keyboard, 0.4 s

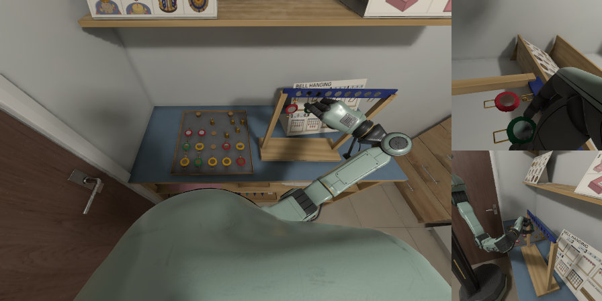R 346 418 465, -24 38 89, -83 -56 2, 28, tips 20 23 149, 20 86 150, 8 54 76, -14 52 67. Base. Camera 1549, 0 84 54, 100 0 0

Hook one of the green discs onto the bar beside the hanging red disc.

> f3 w8 x15
